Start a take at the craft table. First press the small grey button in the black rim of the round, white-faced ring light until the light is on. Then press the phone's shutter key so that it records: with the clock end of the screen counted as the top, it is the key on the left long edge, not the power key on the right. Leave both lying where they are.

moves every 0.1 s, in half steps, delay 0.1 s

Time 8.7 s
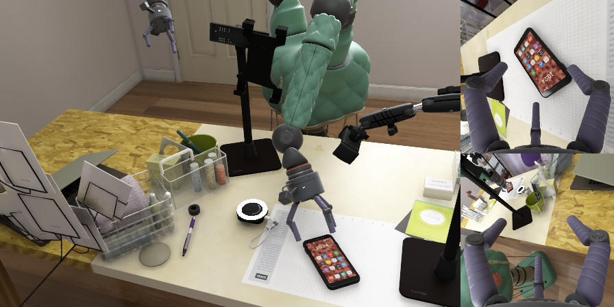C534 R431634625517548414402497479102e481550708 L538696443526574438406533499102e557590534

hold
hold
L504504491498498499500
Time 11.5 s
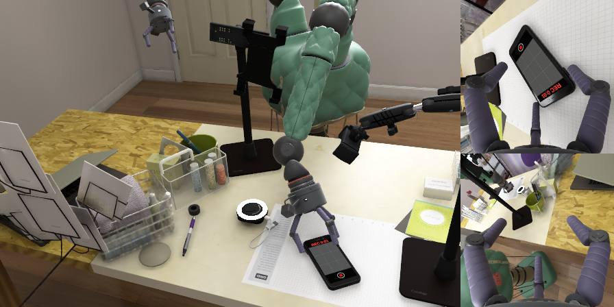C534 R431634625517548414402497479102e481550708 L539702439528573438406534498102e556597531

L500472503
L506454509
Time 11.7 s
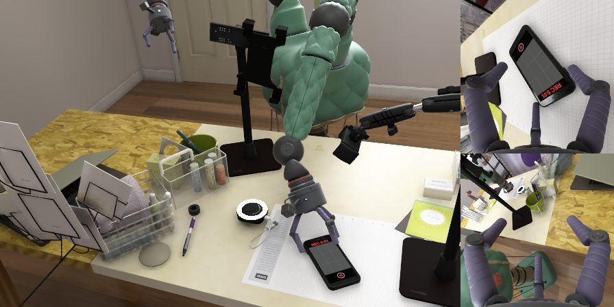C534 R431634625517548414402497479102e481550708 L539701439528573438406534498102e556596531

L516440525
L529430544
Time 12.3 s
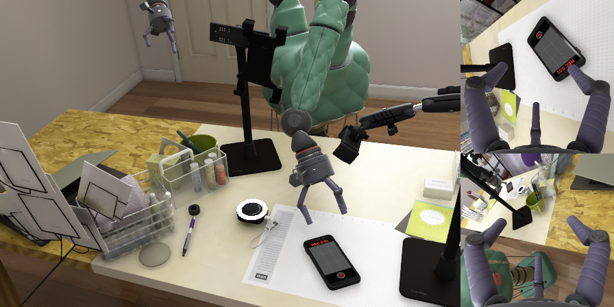C534 R431634625517548414402497479102e481550708 L547685452528573437406534498102e564577540

L550452573
L538468553
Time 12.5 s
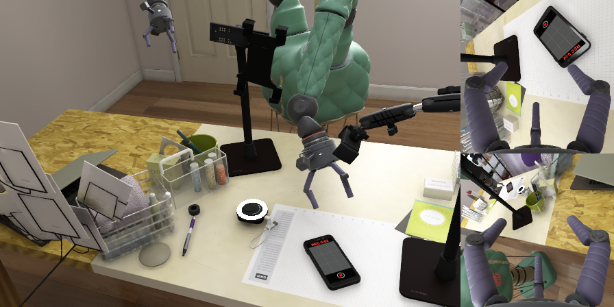C534 R431634625517548414402497479102e481550708 L551681457528573437406534498102e566573543

hold
L510492513
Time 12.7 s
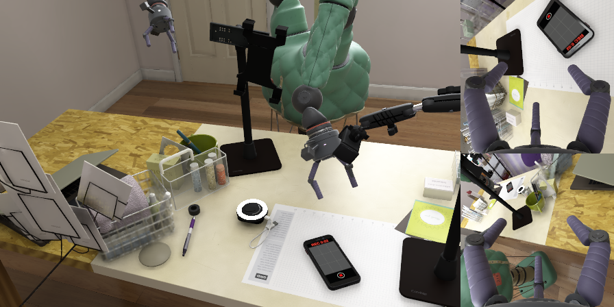C534 R431634625517547414402497479102e481550708 L554678461528573437406534498102e569569547

hold
hold
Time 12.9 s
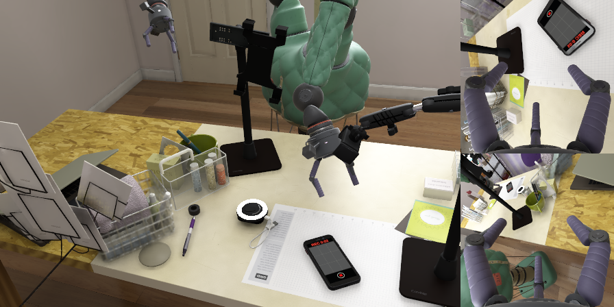C534 R431634625517548414402497479102e481550708 L554678462528573438406534498102e570568547

hold
hold
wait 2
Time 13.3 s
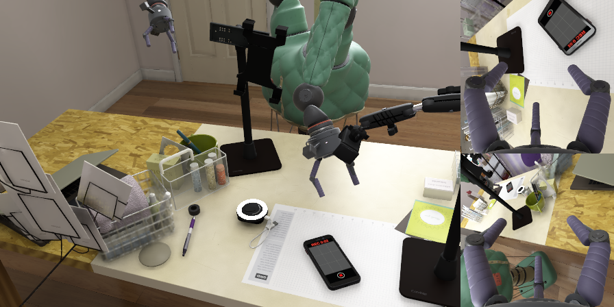C534 R431634625517548414402497479102e481550708 L554678462528573438406534497102e570568547

hold
hold
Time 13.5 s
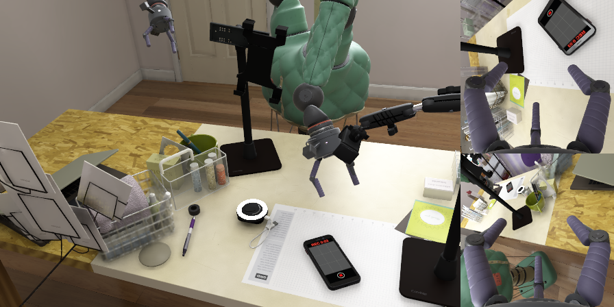C534 R431634625517548414402497479102e481550708 L554678462528573438406534497102e570568547

hold
hold
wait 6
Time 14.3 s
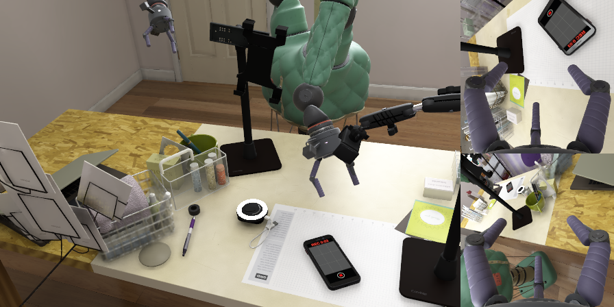C534 R431634625517548414402497479102e481550708 L554678462528573438406534497102e570568547

done
